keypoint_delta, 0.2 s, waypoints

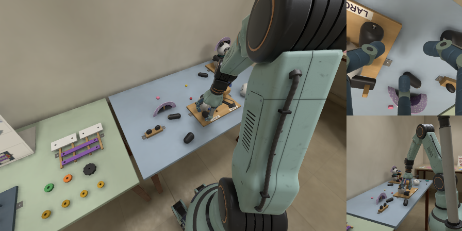R 173 557 450, -12 99 -4, -87 -12 -47, 57, tips 0 -36 147, 31 18 147, -32 18 147. Base. Head -31 52. Camera 675, 0 79 62, 100 0 0

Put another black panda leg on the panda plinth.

R473516468493502496498494473t500500500i500500500m500500500 B500500500 E500500
